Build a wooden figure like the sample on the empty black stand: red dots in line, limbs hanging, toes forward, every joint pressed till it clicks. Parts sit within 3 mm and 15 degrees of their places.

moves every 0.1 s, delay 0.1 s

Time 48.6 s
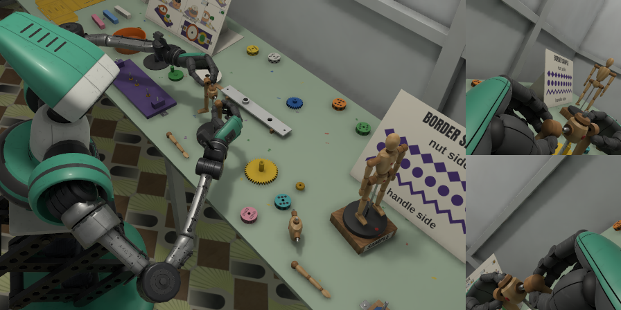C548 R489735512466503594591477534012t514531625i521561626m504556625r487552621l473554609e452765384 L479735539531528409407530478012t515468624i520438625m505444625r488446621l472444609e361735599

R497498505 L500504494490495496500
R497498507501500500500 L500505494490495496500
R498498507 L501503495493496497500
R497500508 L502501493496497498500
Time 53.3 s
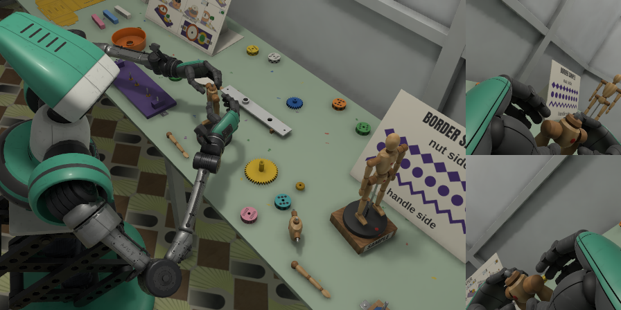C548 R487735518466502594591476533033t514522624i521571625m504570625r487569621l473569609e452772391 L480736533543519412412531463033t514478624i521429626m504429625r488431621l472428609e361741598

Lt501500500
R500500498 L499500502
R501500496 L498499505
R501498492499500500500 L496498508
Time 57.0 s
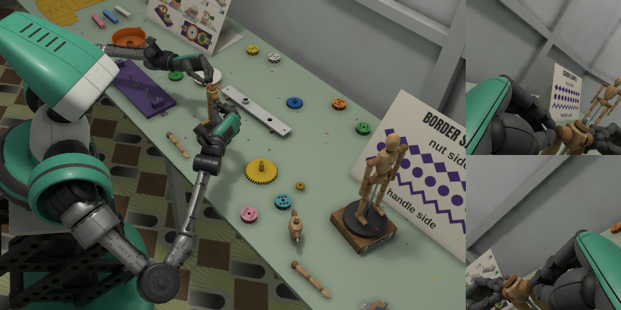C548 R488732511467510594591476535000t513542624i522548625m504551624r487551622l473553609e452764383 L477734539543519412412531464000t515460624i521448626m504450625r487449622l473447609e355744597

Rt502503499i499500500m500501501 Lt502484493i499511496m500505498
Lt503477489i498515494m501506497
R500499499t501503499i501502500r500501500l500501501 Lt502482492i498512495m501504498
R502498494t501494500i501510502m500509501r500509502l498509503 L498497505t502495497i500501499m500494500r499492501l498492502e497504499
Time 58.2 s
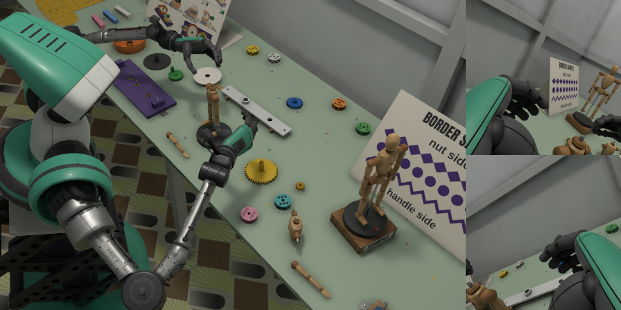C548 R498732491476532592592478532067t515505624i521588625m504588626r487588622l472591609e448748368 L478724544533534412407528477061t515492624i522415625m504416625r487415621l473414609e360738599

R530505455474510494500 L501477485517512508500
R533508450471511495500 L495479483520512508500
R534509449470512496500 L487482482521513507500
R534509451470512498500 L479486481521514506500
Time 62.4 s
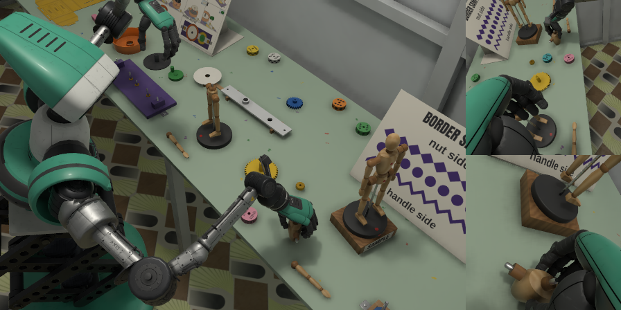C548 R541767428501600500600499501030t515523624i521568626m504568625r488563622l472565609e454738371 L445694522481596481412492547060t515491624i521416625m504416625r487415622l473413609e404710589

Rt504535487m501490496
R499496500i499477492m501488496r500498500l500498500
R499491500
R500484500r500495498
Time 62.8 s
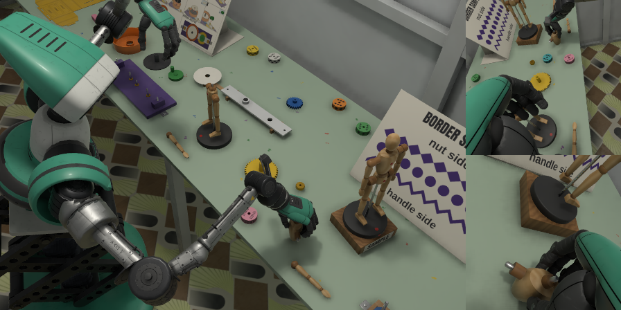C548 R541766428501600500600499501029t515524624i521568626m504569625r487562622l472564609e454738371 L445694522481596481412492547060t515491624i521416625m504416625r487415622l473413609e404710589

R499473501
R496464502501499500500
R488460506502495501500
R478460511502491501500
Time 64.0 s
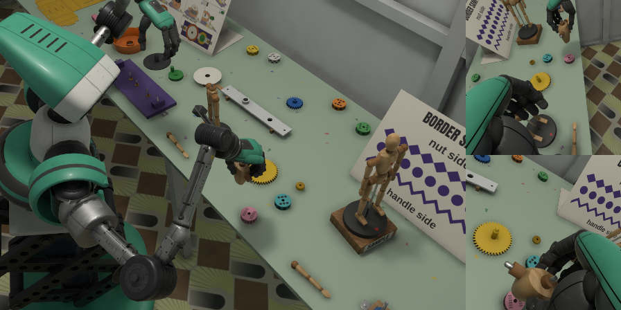C548 R501728448490599509585504552029t516524624i522568626m504568625r487561621l472563609e453729369 L445694522481596481412492547060t515491624i521416625m504416625r487415622l473413609e404710589

R447472527503479506500
R447473527503479506500
R449474527503479506500
R452475525502481506500
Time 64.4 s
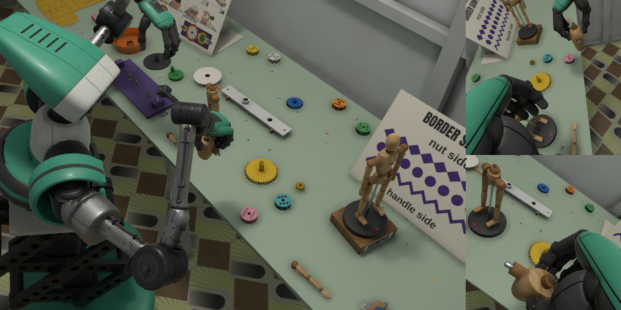C548 R475716461480598508562507578029t516524624i522568626m504568625r487560621l472563609e461726377 L445694522481596481412492547060t515491624i521416625m504416625r487415622l473413609e404710589

R461480521501485505500
R471485515501489504500e509490516
R484491508501493503500e504494508
R494496503
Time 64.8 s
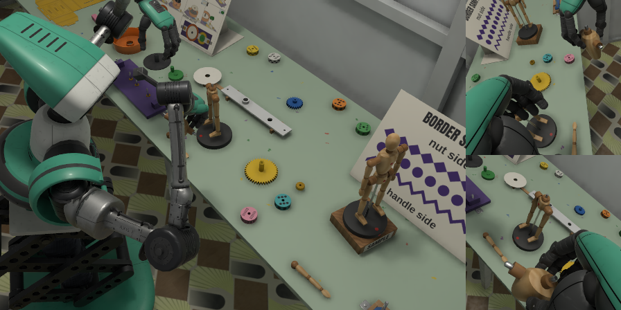C548 R463710467474597505548509587029t516524624i522568626m504568625r487560621l472563609e465723384 L445694522481596481412492547060t515491624i521416625m504416625r487415622l473413609e404710589

hold
hold
hold
hold
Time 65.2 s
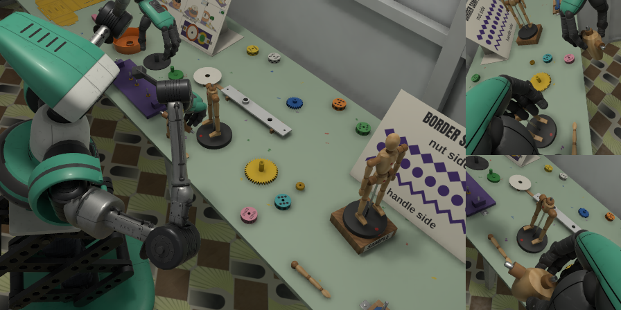C548 R463709467473596504547509588029t516524624i522568626m504568625r487560621l472563609e466723385 L445694522481596481412492547060t515491624i521416625m504416625r487415622l473413609e404710589

B500499499
B503492493
B508478482
B513463470
B516453463
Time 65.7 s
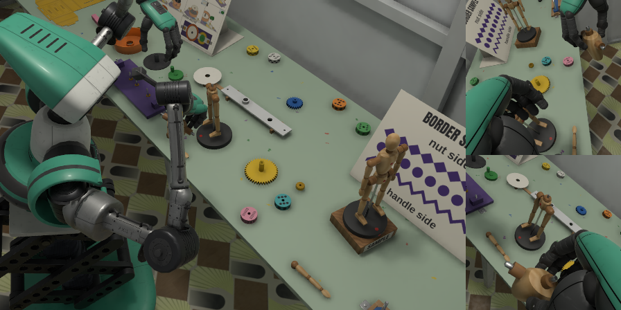C548 R464709463474596504549509587029t516524624i522568626m504568625r487560621l472563609e466722379 L448694519481596480413493549060t515491624i521416625m504416625r487415622l473413609e410710584

B517451460
R499499499t502534487i498476492m500488495r501498500 B516455463
B513466471
B507480484
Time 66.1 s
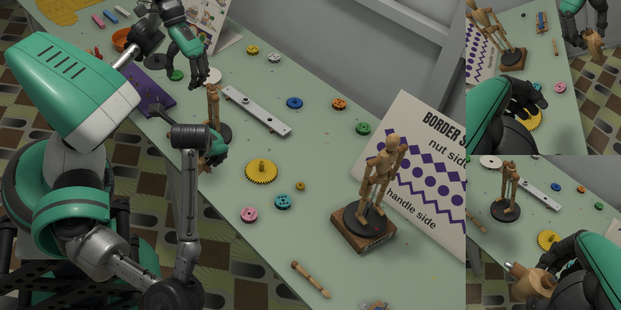C548 R477710432474596509558509581029t516524624i521568626m504568625r487561621l472563609e468723351 L467694488478596484419491558060t515491624i521416625m504416625r487415622l473413609e435710561

B504492493
B507496494
L498499503500500500500 B514494490
B521490485
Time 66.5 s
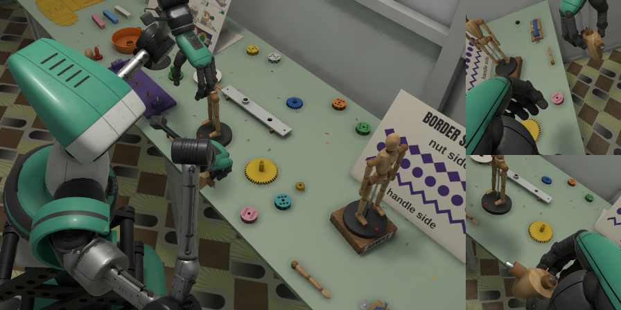C548 R479709424475596509561509578029t515524624i520568626m504568625r488560621l472563609e469723341 L472694482478596484422492562060t515491624i521416625m504416625r487415622l473413609e445709552

L505501495 B527486480
B531484477
B533484475
B533484474
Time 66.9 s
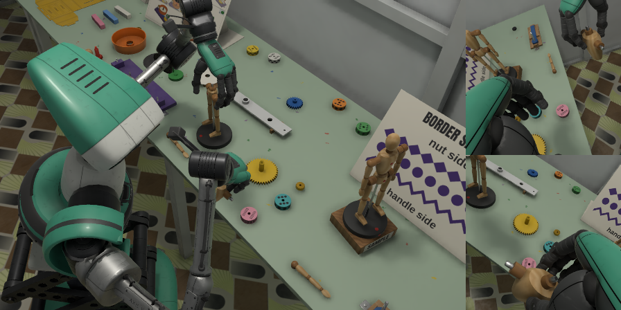C548 R490709414475596511565509575029t515524624i520568626m504568625r488560621l472563609e474723333 L486694472476596486425491565060t515491624i521416625m504416625r487415622l473413609e461709545

B532484475
B530485478
B526487481
B520490485
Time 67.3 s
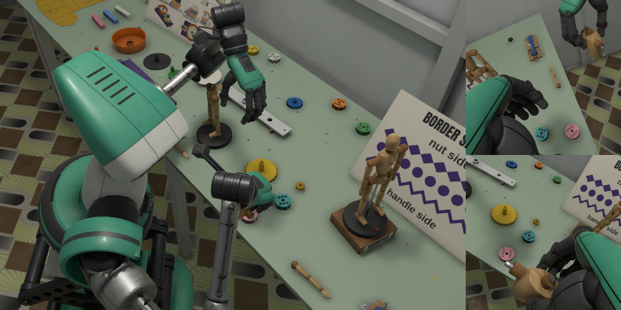C548 R502709401476596512571509570029t515524624i520568626m504568625r488560621l472563609e481723322 L502694459475596488430491571060t515491624i521416625m504416625r487415622l473413609e482709534

B513494490
hold
hold
hold
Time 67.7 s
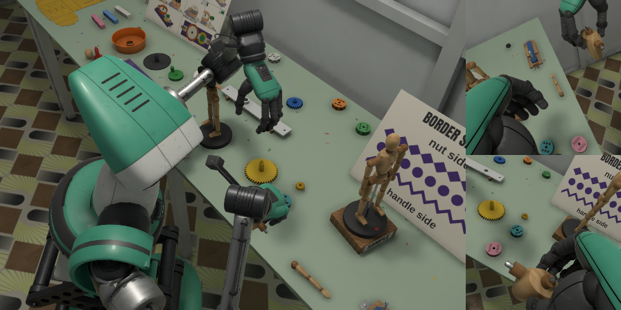C548 R507709395476596513573509568029t515524624i520568626m504568625r488560621l472563609e483723317 L509694453475596489432491573060t515491624i521416625m504416625r487415622l473413609e491709529

hold
hold
hold
hold
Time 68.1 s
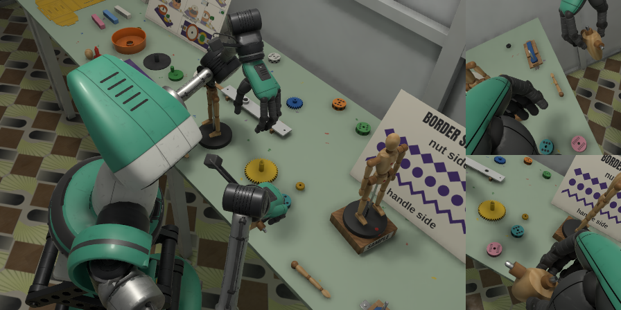C548 R507709396476596513573509568029t515524624i520568626m504568625r488560621l472563609e483723317 L509694453475596489432491573060t515491624i521416625m504416625r487415622l473413609e491709529

hold
L507501496500503500500t500499500i500501500r500504500l500504500
L517504492500507500500t500489500i499506500m500503500
Rt501534487m501489496 L531508485500513499500t500497500i500503500m500502500r500502500
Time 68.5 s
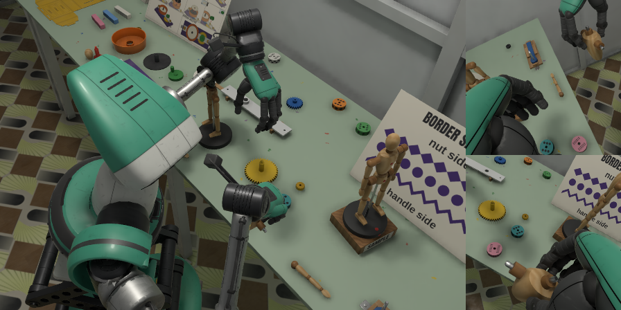C548 R507709396476596513573509568029t515524624i520568626m504568625r488560621l472563609e483723317 L509694453475596489433491574060t515490624i521416625m504416625r487416622l473415609e492709528

L542511479500519498500t500492500i500505500m500503500r500501500
L549516473501525498500t500502500i500500501m500502500
L549521469501529498500
L543528465500532497500i500499500
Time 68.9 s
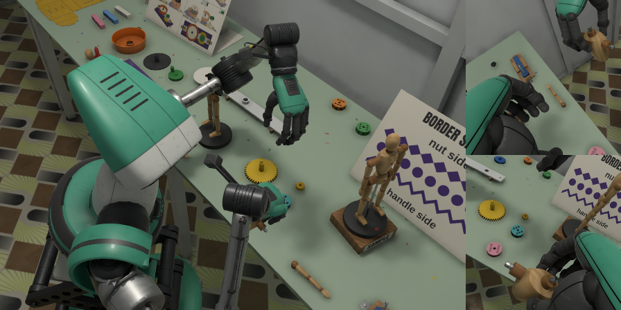C548 R507709396476596513573509568029t515524624i520568626m504568625r488561622l472563609e483723317 L526699445474597496455492589048t515483624i521421625m504419625r487419622l473417609e501712516

L533535463499534496500
L518542462499534496500t500501500e513512460
L503547462499533496500e509516468
L490550464498531496500e506518480
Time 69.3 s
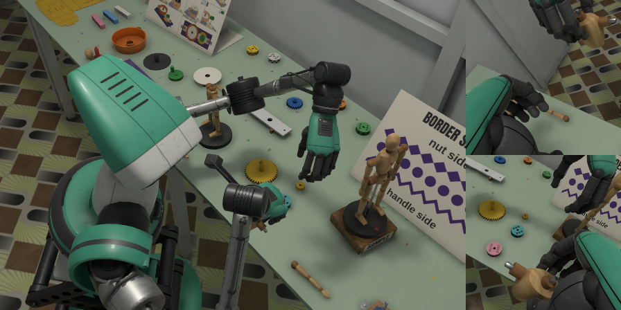C548 R507709396476596513573509568029t515524624i520568626m504568625r488561622l472563609e483723317 L540713429479597507503493600051t515486624i521420625m504419625r487419622l473417609e509715496

L481550466497528496500e503516490
L476551470497526497500e502516494
L475551471497525497500e501513494
L481552473495526497500e502517488
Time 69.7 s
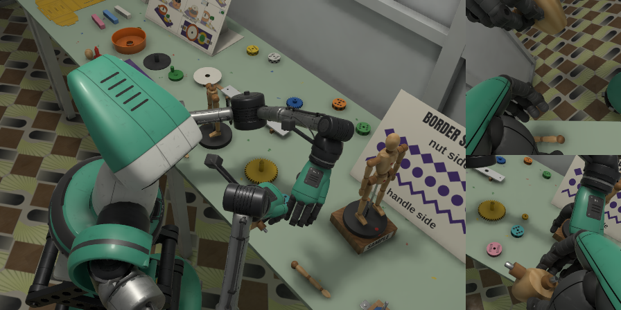C548 R507709396476596513573509568029t515524624i520568626m504568625r488561622l472563609e483722317 L534735415488599512544495590052t515487624i521420625m504419625r487419622l473417609e510722489

L491550476494528497500e501521480
L505548482493528497500e501520473
L518542489493526497500
L522533495494521497500
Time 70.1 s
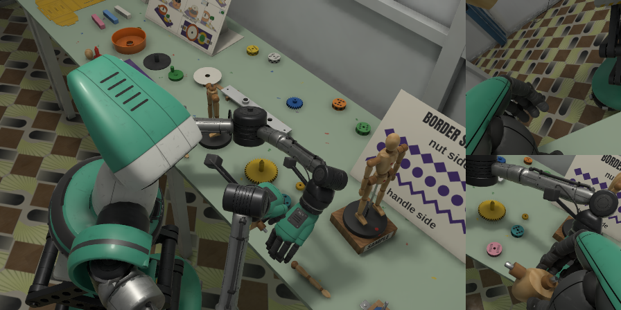C548 R507709396476596513573509568029t515524624i520568626m504568625r488561622l472563609e483723317 L530757405496600507576499565052t515487624i521420625m504419625r487419622l473417609e511730481

L520526499495514498500
L512518501497507499500
L504511501
L501504501
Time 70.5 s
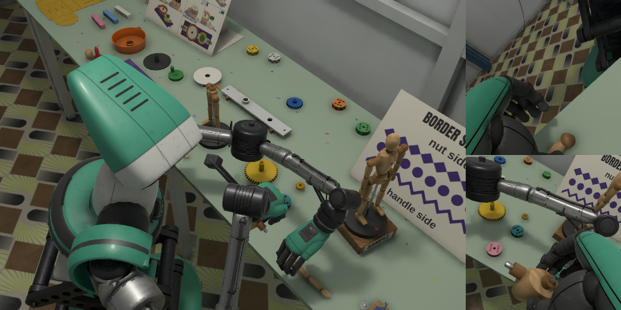C548 R507709396476596513573509568029t515524624i520568626m504568625r488561622l472563609e483723317 L538769403499600500589501546052t515487624i521420625m504419625r487419622l473417609e510734472

hold
L500499500
hold
hold
hold
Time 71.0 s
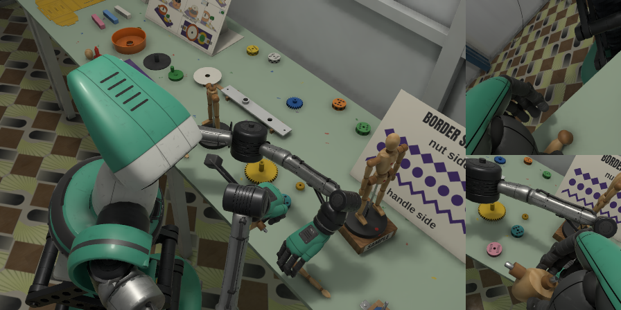C548 R507709396476596513573509568029t515524624i520568626m504568625r488561622l472563609e483723317 L538770403499600500589501546052t515487624i521420625m504419625r487419622l473417609e510734472

L500505501t500494500i500506500m500506500r500506500l500506500
L501512501500500499500t500490500i500510500m500511500r500511500
L501518501t501491499i500504500m500502500r500506500l500505500
L501520501t501500500i500501500m500501500l500502500
L500515501500499500500t500498500i500503500m500503500r500502500l500504500
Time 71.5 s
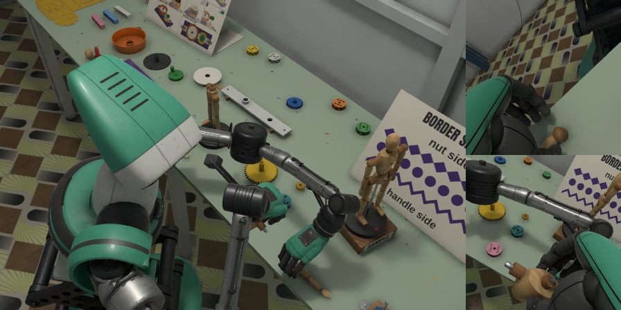C548 R507709396476596513573509568029t515524624i520568626m504568625r488561622l472563609e483723317 L538774403500600500589500546036t515478624i521428625m504427625r487428622l473423609e510736473

L500509501t500489498i500508499m500506499
Lt499499500i500502500m500502500
Lt500496500i500503500m500502500
L499499499t500504501i500498500m500500501
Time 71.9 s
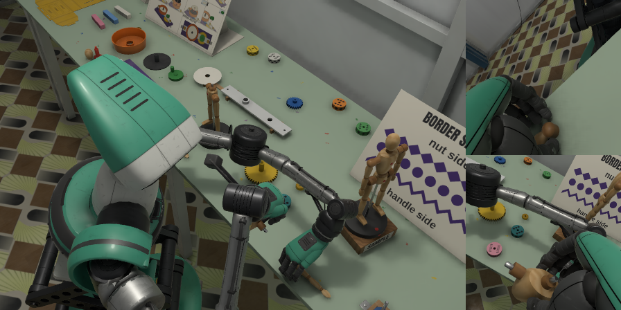C548 R507709396476596513573509568029t515524624i520568626m504568625r488561622l472563609e483723317 L539779404500600500588500547026t515472623i521432625m504430625r487429622l473427609e510738473

Li500499500
hold
hold
L500500500t500496500i500504500m500506499r500506500l500505500
hold
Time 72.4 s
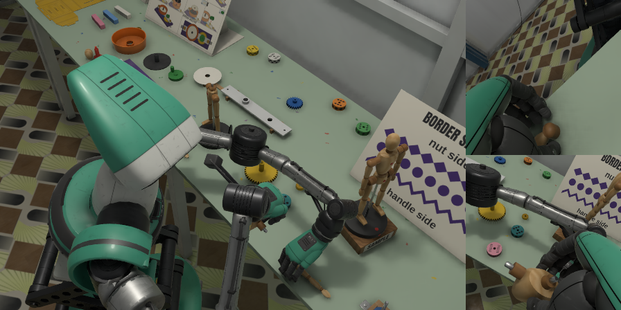C548 R507709396476596513573509568029t515524624i520568626m504568625r488561622l472563609e483723317 L538779403500600500588500547031t515476624i521431625m504430626r487429622l473427609e510738473

Lt500496500i500505500m500506500r500506500l500505500
Lt500496500i500505500m500505500r500506500l500505500
L500500500i500505500m500505500r500506500
Lt500496500i500505500m500505500r500506500l500505500
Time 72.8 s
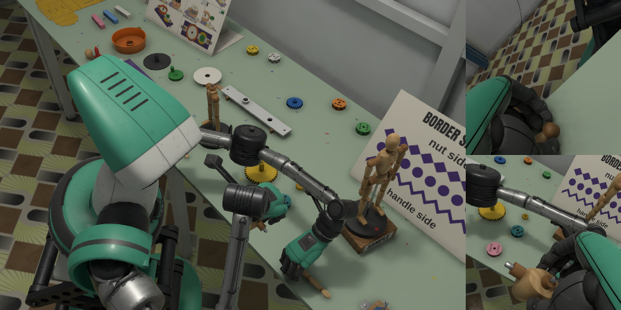C548 R507709396476596513573509568029t515524624i520568626m504568625r488561622l472563609e483723317 L539779403500600500588500547019t515471624i521436625m504437625r487437622l473434609e510738473

Lt500496500i500505500m500505500r500506500l500504500
Lt500501500i500501500m500505500r500506500l500504500
Lm500505500r500506500l500504500
Lt500495499i500504499m500501500r500503499l500506500
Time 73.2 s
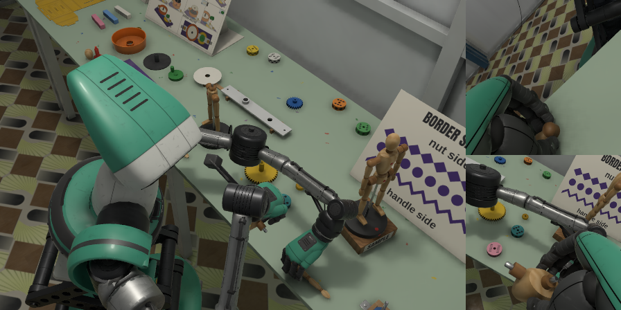C548 R507709396476596513573509568029t515524624i520568626m504568625r488561622l472563609e483723317 L539779403500600500588500547013t515470625i521439626m504443626r487445622l472439609e510738473

Lt501486497i499508498m500501499l500506500
L500500500t501479494i499511497m500502498
L500499500t502479492i499513495m500504497
Rt503534488i500476491m500489496 L500496499500501499500t502480493i499515495m501506497r500501500l500501500
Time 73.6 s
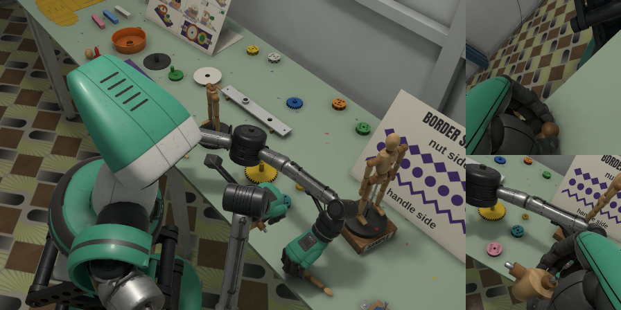C548 R507709396476596513573509568029t515524624i520568626m504568625r488561622l472563609e483723317 L539779403500600500588500547010t515467624i521439626m504444625r487448621l472446609e510738473

L499488499t502484495i499514496
L499478500500500500500t501487496i499513496m501505498e502487501
L499467502500498500500e503483502
L499457504501496500500e502478504
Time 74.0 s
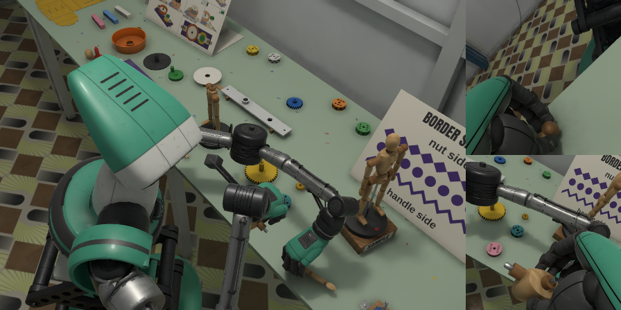C548 R507709396476596513573509568029t515523624i522567626m504568625r488561622l472563609e483723317 L539774403500600500588500547010t515467624i521439626m504445625r487449621l472447609e510735473

L497449507501491501500t501485496e502471514
L496444512501484501500e502471523
L494442518501477501500t501483494e500476533
L493440521501471502500t502482493i499514495e497478538
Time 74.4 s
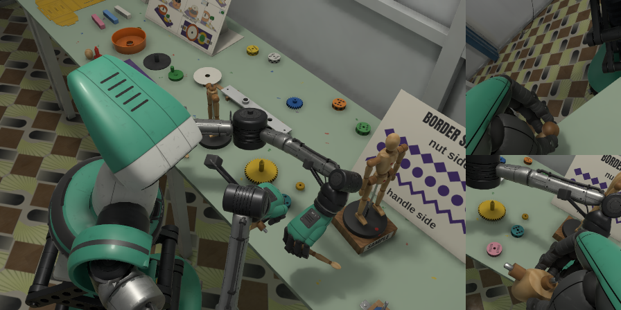C548 R507709395476596513573509568029t515523624i522567626m504568625r488561622l472563609e483723317 L538754406500600502581499558010t515467625i521439626m505445625r487449621l472447609e511725479

L491440524502467503500t502481493e494477540
L491440525502464503500t502480493i499515494m500505498e491475539
L492441526502462503500e487474538
L493442528502462504500e484472534
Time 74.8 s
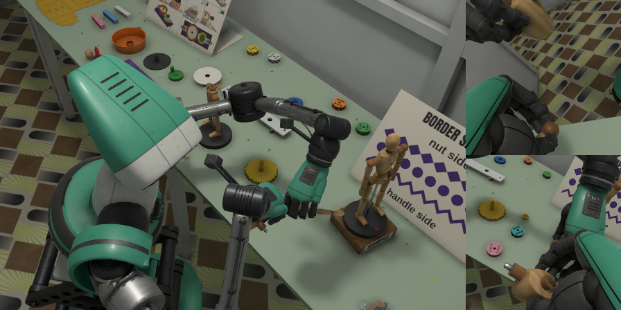C548 R507709396476596513573509568029t515523624i522567626m504568625r488561622l472563609e483723317 L534728416496600504546499589009t515466624i520439626m504445625r487449621l472447609e509714495

L494445531502461506500e482473531
L496446533501461507500e479472528
L498450536500461508500
L499453539499462510500
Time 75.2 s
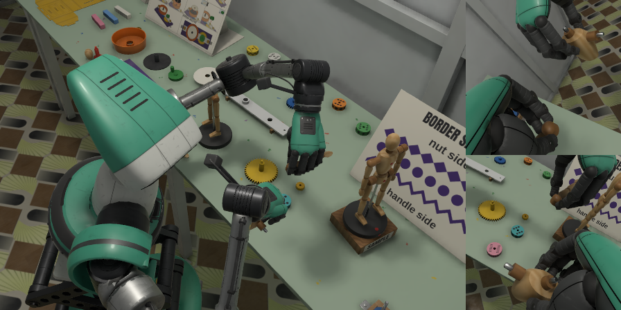C548 R507709396476596513573509568029t515523624i522567626m504568625r488561622l472563609e483723317 L532705429487599501490497599009t515467624i520439626m504445625r487449621l472447609e501703509

L498461541497463512500
Rt504535487 L496469542495464514500
L488483539492469518500e476500532
L479498534489474520500e475514538
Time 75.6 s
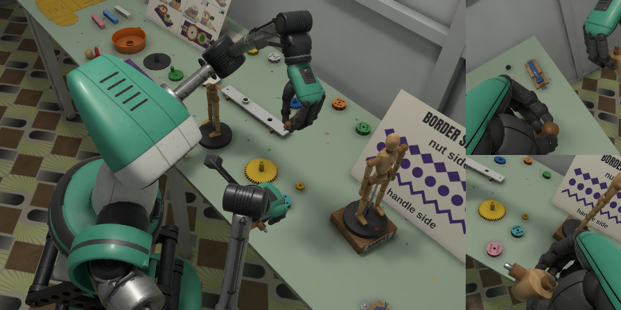C548 R507709396476596513573509568029t515523624i522567626m504568625r488561622l472563609e483723317 L531688446473595486440494579009t515467624i520439626m504445625r487449621l472447609e492696520

L469517523487481520500e474530542
L463530513486487519500
L465534504487493515500
L470531498490497511500
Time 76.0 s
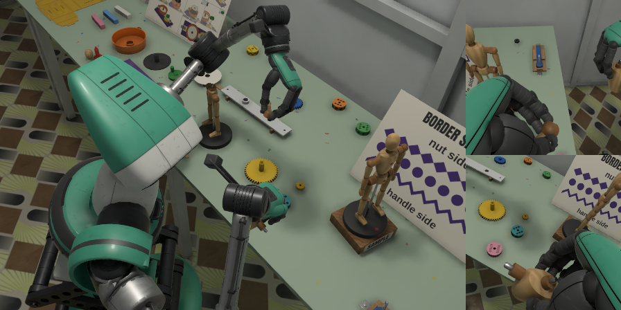C548 R507709396476596513573509568029t515523624i522567626m504568625r488561622l472563609e483723317 L516695455454578457420485558009t515467624i520439626m504445625r487449621l472447609e477710542

L480523496494500507500
L490514496497501504500
L496506498
L499502499500500500500
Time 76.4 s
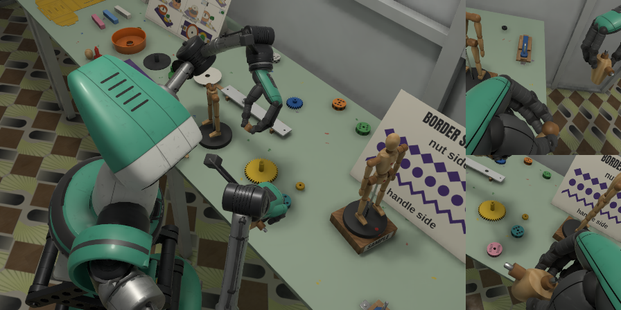C548 R507709396476596513573509568029t515523624i522567626m504568625r488561622l472563609e483723317 L509702454448570450421483559009t515467624i520439626m504445625r487449621l472447609e472715546

hold
hold
hold
B493502503
B481506508
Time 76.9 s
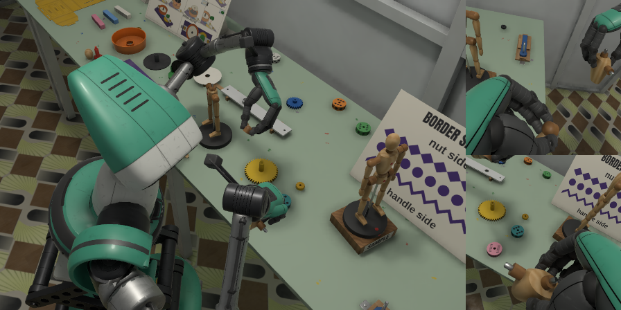C548 R507709396476596513573509568029t515523624i522567626m504568625r488561622l472563609e483723317 L508703454448570450421483559009t515467624i520439626m504445625r487449621l472447609e472715546

B468510514
B457513519
B448516523
B443518525
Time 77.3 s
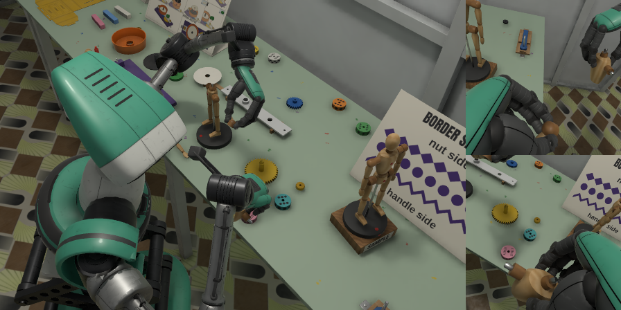C548 R496709403475596512570509571029t515523624i522567626m504568625r488561622l472563609e475723324 L496703462450570448419483556009t515467624i520439626m504445625r487449621l472447609e455715552

B441518526
B442517525
B448515523
B456513520
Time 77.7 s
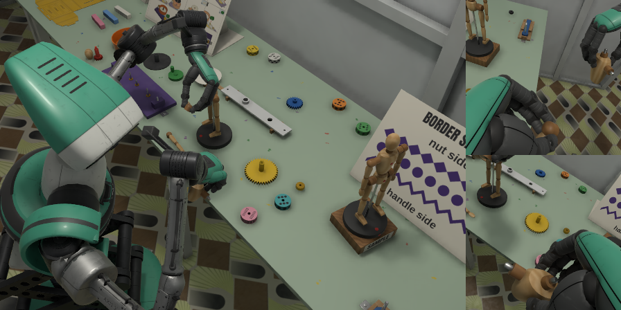C548 R473709418475596510565509576029t515523624i522567626m504568625r488561622l472563609e458723337 L468703476454570445415483549009t515467624i520439626m504445625r487449621l472447609e421715563

B467510515
B480507509
Lt501481493i500516494m500504498 B493505504
B498509505
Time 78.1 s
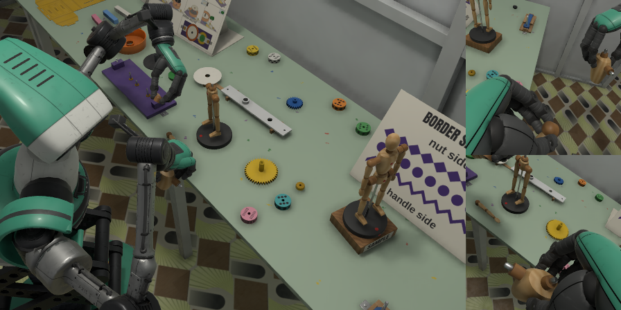C548 R458709426475596509561509579029t515523624i522567626m504568625r488561622l472563609e448723344 L450703483457570443412483545009t515467624i520439626m504445625r487449621l472447609e400715568

B497520510
B494532515
B492541520
B490547524
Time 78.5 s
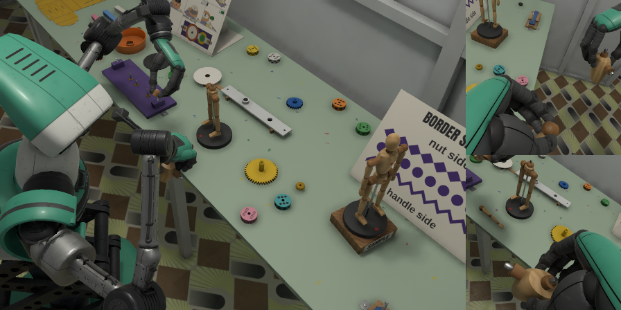C548 R457710435474596509559509580029t515523624i522567626m504568625r488561622l472563609e448723354 L448703492458570442411482543009t514466624i522439626m504445625r487449621l472447609e394715577

B490551526
B490551526
B490548524
B491542521
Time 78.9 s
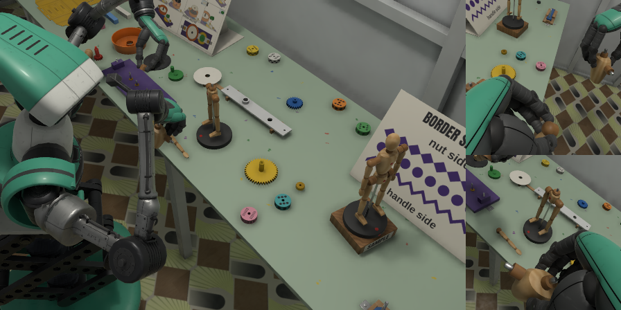C548 R449709464474596506553509584029t515523624i522567626m504568625r488561622l472563609e447723381 L436703520463570439408483536009t514466624i522439626m504445625r487449621l472447609e377715599

B493534517
B496523512
B498512506
hold
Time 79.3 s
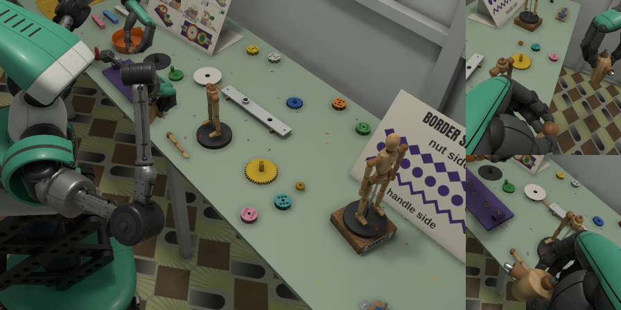C548 R442709483474596505548509587029t515523624i522567626m504568625r488561622l472563609e445723400 L426703539466569436407483531009t514466624i522439626m504445625r487449621l472447609e363715614

Lt503481494i499515495
hold
Rt505535487 L499499501
hold
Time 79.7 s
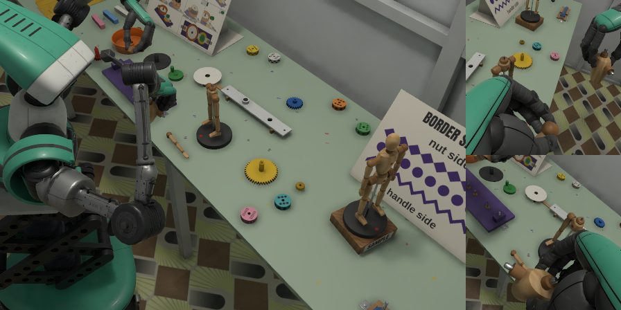C548 R443709483473596505548509587029t515523624i522567626m504568625r488561622l472563609e445723401 L426703539466570437407483531009t515466624i522440626m504445625r487449621l472447609e363715615

hold
hold
R505498506500504499500
R511496514499508497500
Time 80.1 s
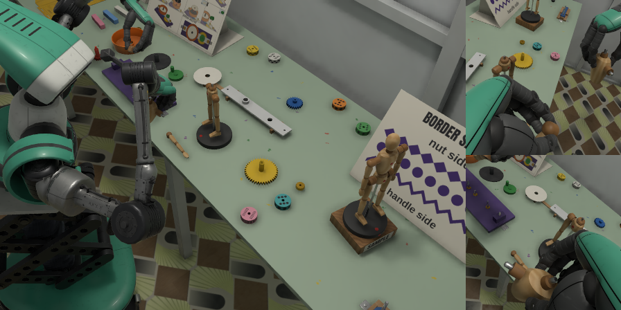C548 R443709483473596505548509587029t516523624i522567626m504567625r488560621l472563609e445723401 L426703539466570437407483531009t515466624i522440626m504445625r487449621l472447609e363715615

R521492525498513495500
R529490534498518493500
R536487541497522492500
R540486545496523492500e507468542
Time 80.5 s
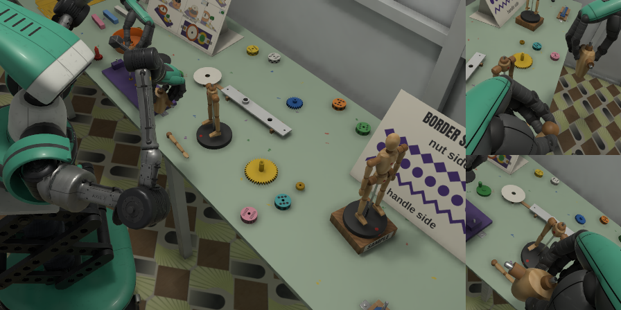C548 R451706493481598507564507577029t516523624i522567626m504567625r488560621l472563609e448717409 L426703539466570437407483531009t515466624i522440626m504445625r487449621l472447609e363715615

R542487547496523492500e501461541
R542490546496523492500e497464543
R540496543496522493500e496474546 Le500501499
R536502539496519494500 Lt504481493i498516494
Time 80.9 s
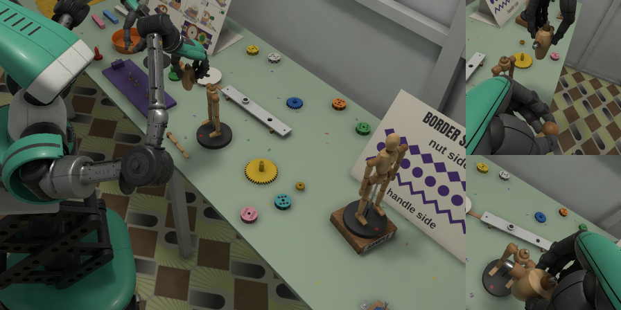C548 R470701512493600505586504551029t516523624i522567626m504567625r488560621l472563609e450703428 L426703539466570437407483531009t515466624i522440626m504445625r487449621l472447609e362715615

R528511530497514495500
R519513520498510496500t502535487m501490497
R509515509
R502513502
